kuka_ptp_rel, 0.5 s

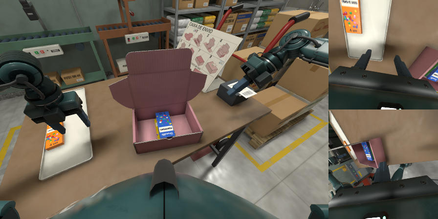R joints 102 60 -102 85 -44 80 -171, 478 -249 160, -11 63 -76, 15 -75 -65, 0. L joints 106 74 -102 128 -87 89 -105, 358 296 114, 5 2 -100, 38 -93 1, 65. Torso joints 320. Base. Head 0 46. Camera 110 0 449, 70 0 -72, 0 -100 0

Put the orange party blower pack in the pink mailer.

R: GRIP(0.5)
L: PTP_REL {A1 -2.92, A2 8.17, A3 1.23, A4 -15.57, A5 -0.91, A6 1.85, A7 -17.89}
